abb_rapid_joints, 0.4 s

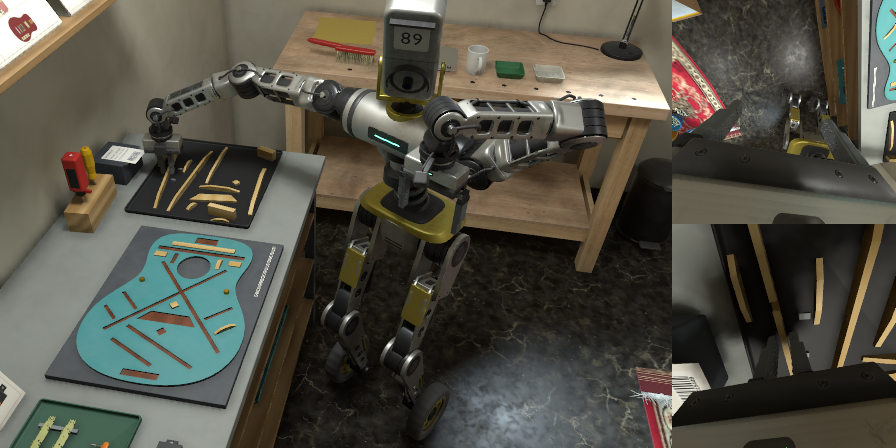R joints 37 85 -66 44 -71 67 96, 258 -722 26, 0 0 -100, -63 78 0, 17. L joints -11 135 39 103 138 -97 37, 341 265 425, 0 0 -100, 0 -100 0, 110. Torso joints 438. Base. Camera 1200 730 1181, -60 -48 -64, -65 76 3
T_ROB_R: MoveAbsJ [37.0,84.7,-65.9,44.0,-71.4,67.1,95.8], vmax, fine, tool0;
T_ROB_R: g_MoveTo 17.0;
T_ROB_L: MoveAbsJ [-10.7,134.8,38.7,103.5,138.3,-97.0,36.8], vmax, fine, tool0;
T_ROB_L: g_MoveTo 110.0;
Set_torso [437.9];
Set_base [0.0,0.0,0.0];

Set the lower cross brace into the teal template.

T_ROB_R: g_MoveTo 0.0;
